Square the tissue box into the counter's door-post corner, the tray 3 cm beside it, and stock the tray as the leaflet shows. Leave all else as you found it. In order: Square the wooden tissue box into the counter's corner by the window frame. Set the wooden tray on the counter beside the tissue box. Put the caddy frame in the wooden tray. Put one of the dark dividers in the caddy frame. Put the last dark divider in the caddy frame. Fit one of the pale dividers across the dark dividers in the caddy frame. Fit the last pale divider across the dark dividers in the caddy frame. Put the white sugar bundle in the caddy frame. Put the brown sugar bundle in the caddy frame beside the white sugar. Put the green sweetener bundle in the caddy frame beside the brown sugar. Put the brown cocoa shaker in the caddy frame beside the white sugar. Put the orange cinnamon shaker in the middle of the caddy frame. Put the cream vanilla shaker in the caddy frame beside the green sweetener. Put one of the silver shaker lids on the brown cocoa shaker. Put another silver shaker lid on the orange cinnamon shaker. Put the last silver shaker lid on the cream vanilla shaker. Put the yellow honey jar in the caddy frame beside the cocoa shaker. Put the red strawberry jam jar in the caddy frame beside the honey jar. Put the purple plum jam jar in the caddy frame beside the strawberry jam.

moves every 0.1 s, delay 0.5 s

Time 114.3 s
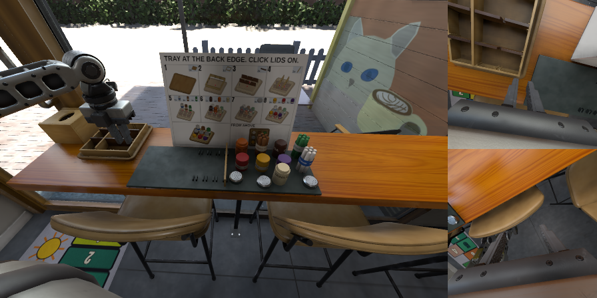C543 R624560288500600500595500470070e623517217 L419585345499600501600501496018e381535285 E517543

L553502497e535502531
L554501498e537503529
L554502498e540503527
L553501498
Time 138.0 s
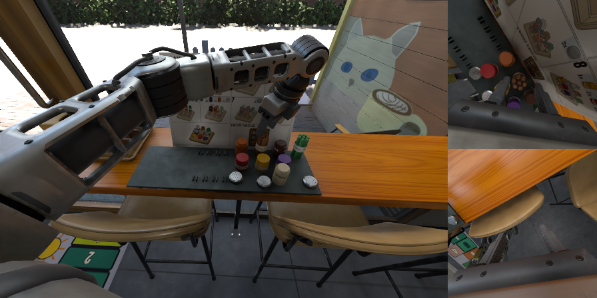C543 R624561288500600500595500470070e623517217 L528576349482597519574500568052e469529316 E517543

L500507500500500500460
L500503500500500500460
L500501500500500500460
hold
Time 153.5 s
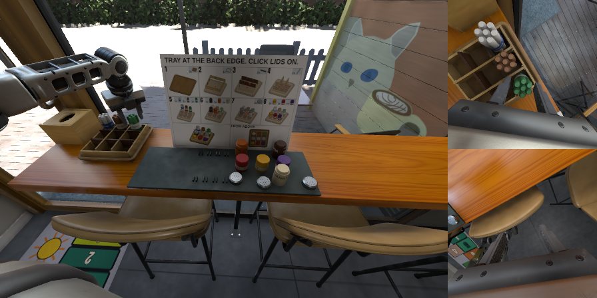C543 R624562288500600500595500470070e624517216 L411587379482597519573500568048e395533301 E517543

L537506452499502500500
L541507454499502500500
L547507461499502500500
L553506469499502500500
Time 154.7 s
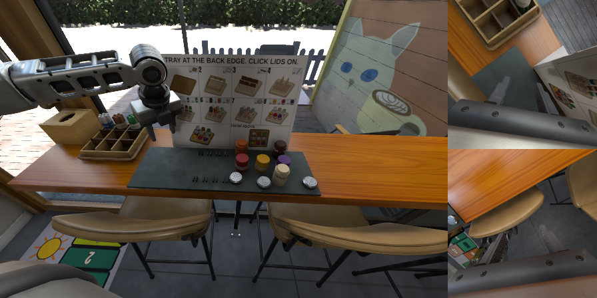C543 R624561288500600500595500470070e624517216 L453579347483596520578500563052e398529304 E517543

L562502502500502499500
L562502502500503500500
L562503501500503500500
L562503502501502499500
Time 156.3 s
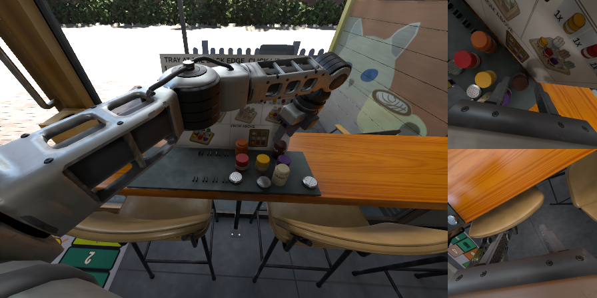C543 R624561288500600500595500470070e624517216 L543583349485597521584501554052e485531308 E517543

L497517498
L497519498
L499516499
L500511500
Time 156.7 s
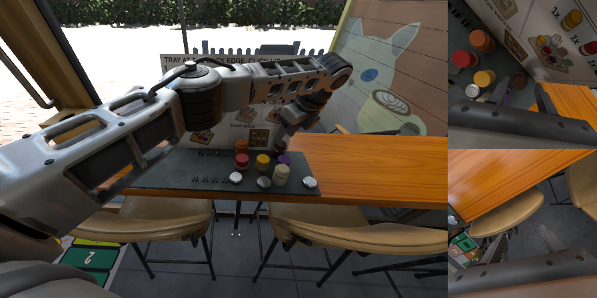C543 R624561288500600500595500470070e624517216 L544583349486597522584500554052e485531308 E517543

L500506500500500500460
L500502500500500500460
L500501500500500500461
hold
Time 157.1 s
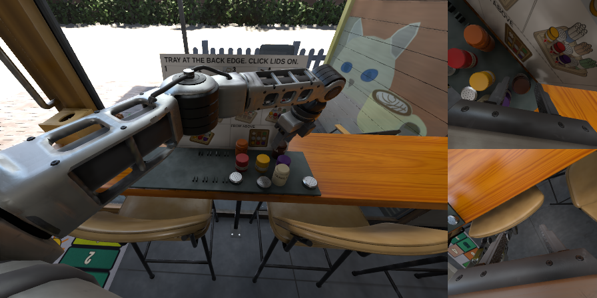C543 R624561288500600500595500470070e624517216 L543589348486597522584500554052e484534309 E517543

hold
hold
L500499500
L500491500
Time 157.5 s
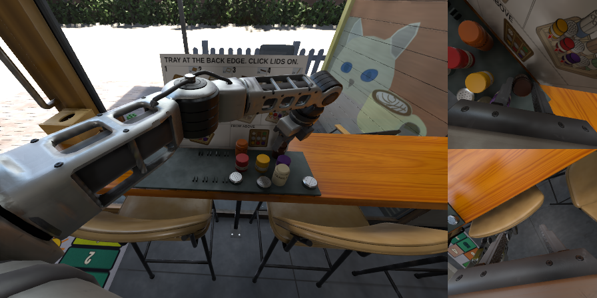C543 R624561288500600500595500470070e624517216 L543592348486597522584500554038e484535309 E517543

L500479500
L498466500
L493460500
L475468500e471481515
L456481499500499500500e450487523
L443492499500498500500e437492522
L439498499499497500500
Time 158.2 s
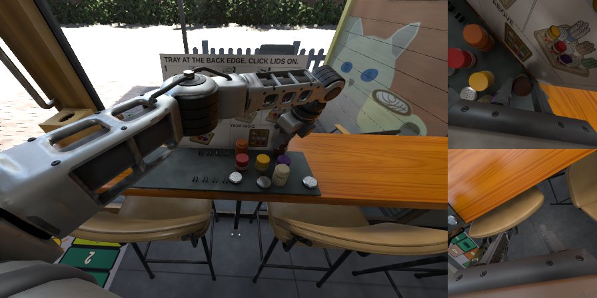C543 R624561288500600500595500470070e624517216 L543588348486597522584500554038e484533309 E517543

L438500499
L438500498499498500500
L438501498499498500500
L438501498499497501500
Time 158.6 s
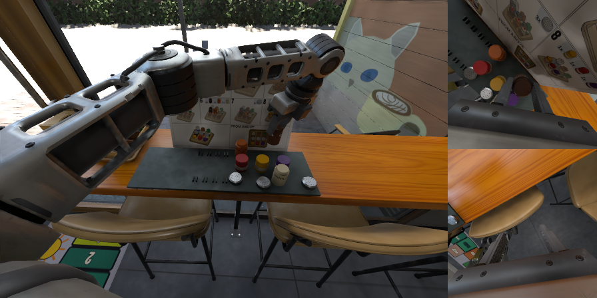C543 R624562288499600500595501470070e623517216 L533575348486596522584500554038e471526315 E517543

L438501499e442501489
L438501499500498501500e443498484
L438501498500498500500
L438501498499497500500
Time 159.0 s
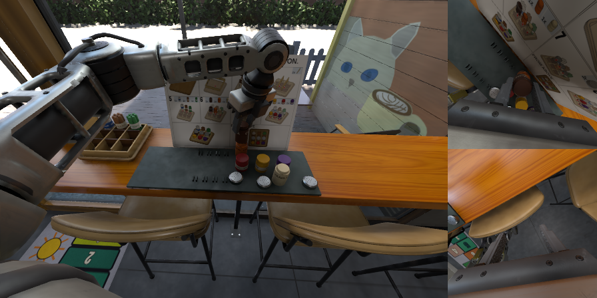C543 R624561288499600500595501470070e623517216 L507573347486597522582499557038e444526320 E517543

L439500500
L439501501500498501500
L439502503500498501500
L439502506500498501500
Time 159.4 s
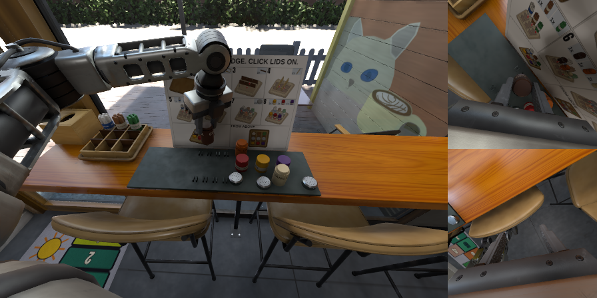C543 R624562288499600500595501470070e624517216 L480574347485596521581499559038e419527316 E517543

L440503509500498500500
L441504512500498500500
L441505516500498500500
L442505519500498501500
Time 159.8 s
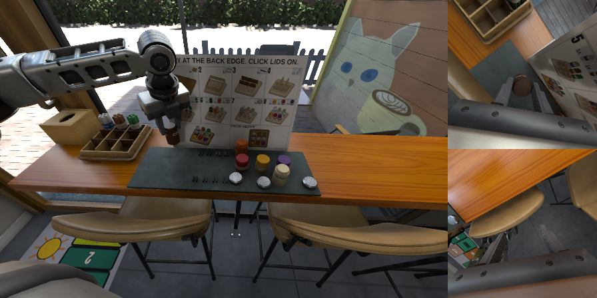C543 R624562288499600500595501470070e624517216 L454574347484597521579500562038e398529304 E517543

L443506521500498501500
L445507522500498500500e496499492
L447506522501498500500e499499497
L451505520501498501500e502500501
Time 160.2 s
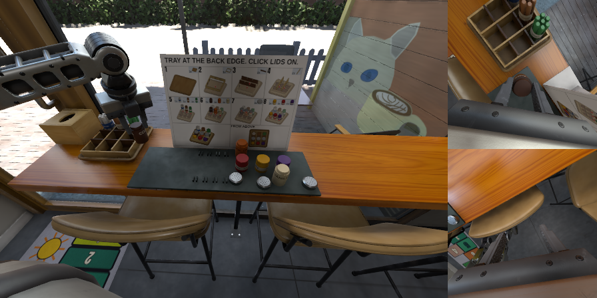C543 R624562288499600500595501470070e624517216 L427576350484597520577500564038e384531290 E517543

L463504515e502500503
L476502511
L486502507501499500500
L493501504500499500500
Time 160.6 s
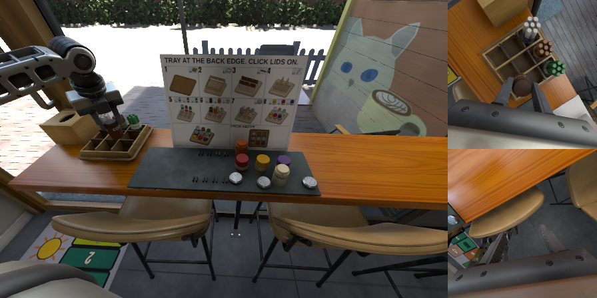C543 R624562288500600500595500470070e624517216 L406578358483597519575500566038e381532284 E517543

L498500502
hold
hold
hold
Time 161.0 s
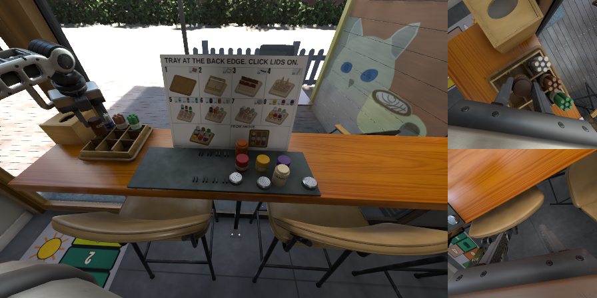C543 R624562288500600500595500470070e624517216 L386581366483597519574500567038e381532285 E517543

hold
L499507500
L499514500
L499520500
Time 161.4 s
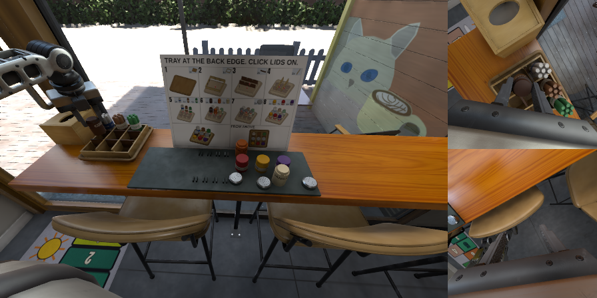C543 R624562288500600500595500470070e624517216 L384581367482597519573500568038e381532286 E517543

L500521500
L500517500
L500512500
L500507500
L500505500500500500510
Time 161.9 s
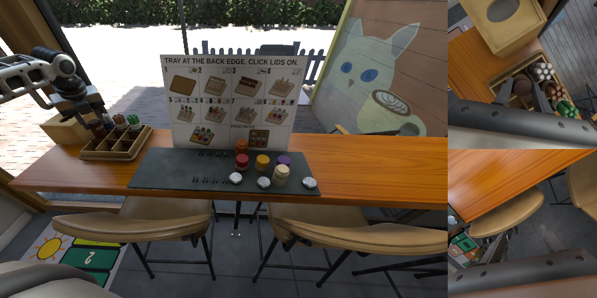C543 R624562288500600500595500470070e624517216 L384585367482597519573500568038e381533285 E517543

hold
hold
hold
L500498500
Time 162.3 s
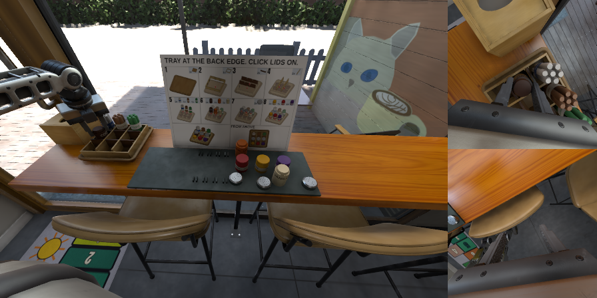C543 R624562288500600500595500470070e624517216 L384592367482597519573500568038e381534286 E517543

L500490500
L502480499
L510474495
L521473491
L537483485
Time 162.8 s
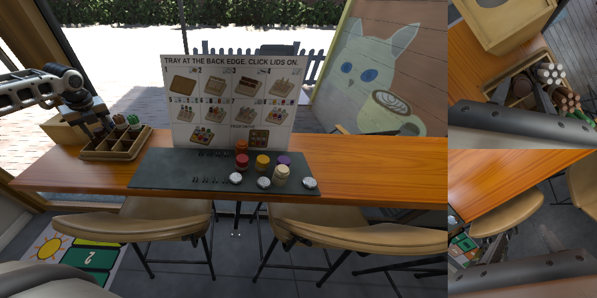C543 R624562288500600500595500470070e624517216 L384593367482597519573500568048e381534286 E517543

L550495480500500500504
L556502477
Re500501500 L557503477e504497506
L558503478
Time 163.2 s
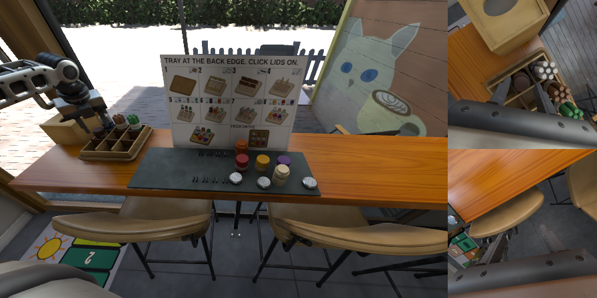C543 R624562288500600500595500470070e624517216 L384587366482597519573500568048e381533285 E517543

L559502481
L560502484
L561502487
L561502491e531496533
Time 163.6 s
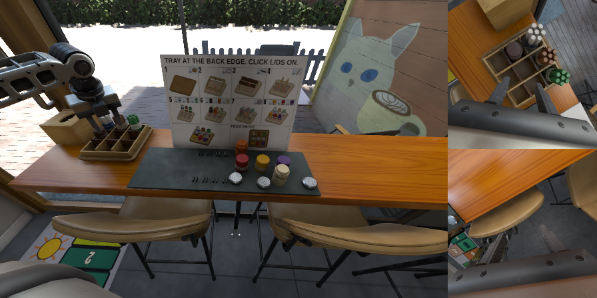C543 R624562288500600500595500470070e624517216 L402581359482596519573500568052e381533284 E517543

L561502494
L562501498
L562502501
L562501503
